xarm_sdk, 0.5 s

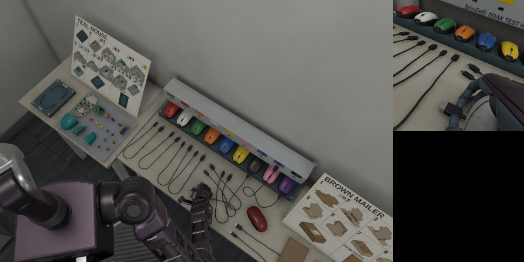R 204 -345 -3, 28 29 -92, 72 -69 0, 5, tips 17 26 90, 16 49 91, 6 37 54, -8 34 48, -16 29 49. Base. Camera -133 -266 1293, 43 -9 -90, -17 -99 2
arm.set_servo_cartesian([204.3, -345.4, -2.8, -179.9, -23.6, 46.3])
arm.set_gripper_position(51)
arm.move_thumb(16.6, 25.5, 90.4)
arm.move_index(16.2, 49.5, 91.4)
arm.move_middle(5.8, 36.5, 53.5)
arm.move_ring(-8.1, 34.3, 48.3)
arm.move_little(-15.8, 29.2, 49.2)
base.move(0.0, 0.0, 0.0)

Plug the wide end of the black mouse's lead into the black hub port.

arm.set_servo_cartesian([203.2, -348.9, 20.7, -179.9, -23.7, 44.8])
arm.set_gripper_position(0)
arm.move_thumb(17.0, 38.7, 84.3)
arm.move_index(17.8, 36.4, 83.4)
arm.move_middle(5.7, 36.5, 54.2)
arm.move_ring(-8.4, 34.6, 48.4)
arm.move_little(-14.9, 29.3, 49.4)
base.move(0.0, -0.1, 0.0)
